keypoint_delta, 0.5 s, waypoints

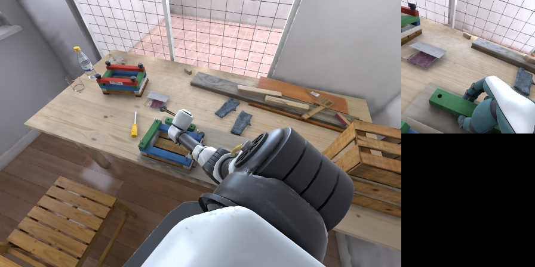R -119 754 621, -34 93 13, 35 0 94, 29, tips 15 23 125, 24 67 126, 7 67 126, -10 41 66, -21 39 60. Base. Head -51 54. Camera 793, 0 81 59, 100 0 0

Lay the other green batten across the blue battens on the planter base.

R499471500507500517494500483t505540484i497478492m499482492r500500495l501501495 B500500500
